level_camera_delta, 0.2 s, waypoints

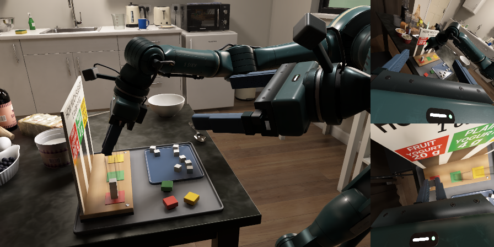R -171 292 547, -43 90 -9, -21 0 98, 15. L 51 137 393, -80 22 55, 52 -20 83, 110. Base. Camera 454, -1 40 91, 100 2 0

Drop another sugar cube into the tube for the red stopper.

R501509500500500500498
